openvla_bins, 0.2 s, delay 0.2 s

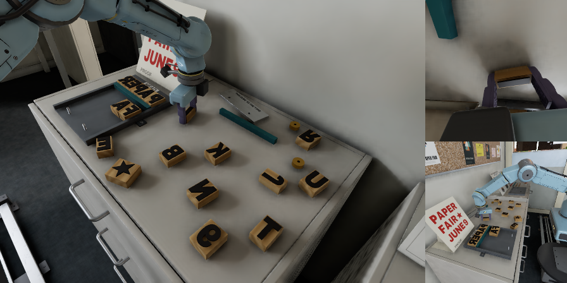R -57 -92 724, -2 75 66, -42 60 -69, 50. Base. Camera 434, 2 -74 -67

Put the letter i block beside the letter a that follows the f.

128 121 122 128 128 128 141 128 128 128
